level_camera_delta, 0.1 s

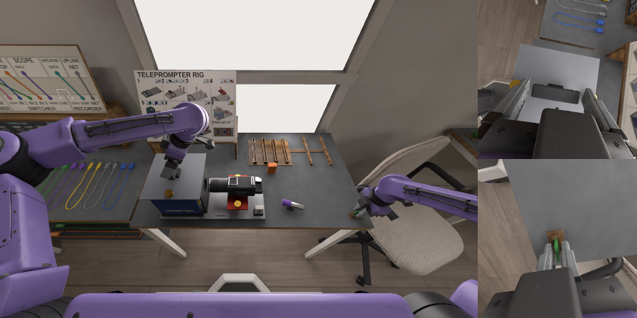R 492 692 273, 0 100 0, 0 0 100, 16. L -230 462 352, -52 85 -1, -1 0 100, 91. Base. Head 0 52. Camera 1529, 0 78 62, 100 0 0

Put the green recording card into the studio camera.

R500501500500500500484 L502453499501488487500 B500500500
